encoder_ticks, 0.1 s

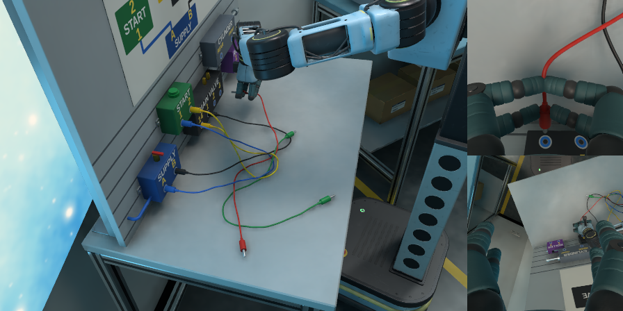R joints 164 18 -105 76 157 -115 -26, 280 -60 610, 0 0 -100, 0 100 0, 112, tips 19 -66 131, 19 66 131, -19 66 131, -19 -66 131. L joints 79 41 -100 94 78 -73 -19, 489 180 59, 3 1 -100, -26 96 0, 0, tips 18 4 105, 19 -6 105, -19 -12 107, -19 12 107. Torso joints 794. Base. Camera -96 1108 835, 43 -59 -68, -85 -53 -7
3913,2250,849,2913,3840,738,1757,112,19,-66,131,19,66,131,-19,66,131,-19,-66,131,2942,2519,910,3115,2931,1221,1829,0,18,4,105,19,-6,105,-19,-12,107,-19,12,107,794,0,0,2048

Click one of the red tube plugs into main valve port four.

3913,2249,849,2910,3841,736,1757,112,19,-66,131,19,66,131,-19,66,131,-19,-66,131,2943,2497,903,3057,2938,1241,1786,0,18,-10,92,19,14,84,-19,11,83,-19,-11,83,793,0,0,2048
